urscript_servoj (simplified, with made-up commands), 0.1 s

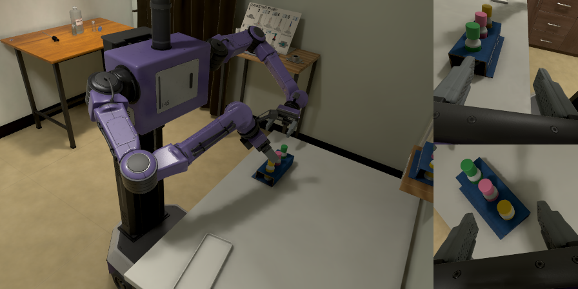R joints 68 23 105 112 36 78 0, 454 105 136, 29 56 -78, 89 -46 0, 80. L joints 60 98 85 105 149 78 -142, 373 327 85, 17 -95 -28, -98 -17 0, 80. Torso joints 735. Base. Camera 871 -738 792, -49 65 -57, 77 64 7
right: servoj([1.1825, 0.4087, 1.8368, 1.9514, 0.6370, 1.3645, 0.0016])
right: rq_move(39)
left: servoj([1.0546, 1.7020, 1.4857, 1.8304, 2.6005, 1.3530, -2.4864])
left: rq_move(39)
set_torso([0.735])
set_base([0.000, 0.000, 0.0000])

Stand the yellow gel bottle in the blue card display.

right: servoj([1.2017, 0.5803, 1.9217, 2.0923, 0.7394, 1.4163, -0.0627])
left: servoj([1.0555, 1.7040, 1.4873, 1.8333, 2.5995, 1.3518, -2.4829])
set_base([0.000, 0.000, -0.0001])
